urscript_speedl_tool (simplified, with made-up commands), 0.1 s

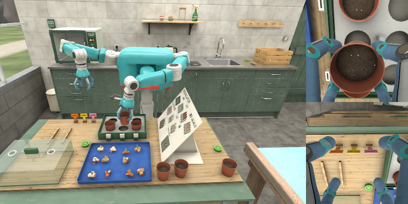R -447 446 1105, -1 100 0, 74 0 -67, 80, tips 0 -46 123, 46 0 123, 0 46 123, -47 0 123. L -161 553 916, -23 97 -1, -74 -17 66, 58, tips 0 36 123, 36 0 123, 0 -36 123, -36 0 123. Base. Camera 692, 1 45 90, 100 -2 0

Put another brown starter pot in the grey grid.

right: speedl(in_tool([0.000, 0.000, 0.000, 0.00, 0.00, 0.00]), a=5)
right: rq_move(94)
right: set_thumb([0.000, 0.000, 0.000])
right: set_index([0.000, 0.000, 0.000])
right: set_middle([0.000, 0.000, 0.000])
right: set_ring([0.000, 0.000, 0.000])
left: speedl(in_tool([-0.003, -0.003, 0.087, 0.00, 0.00, 0.00]), a=5)
left: rq_move(168)
left: set_thumb([0.000, 0.000, 0.000])
left: set_index([-0.009, 0.000, -0.001])
left: set_middle([0.000, 0.000, 0.000])
left: set_ring([0.000, 0.000, 0.000])
set_base([0.000, 0.000, 0.00])
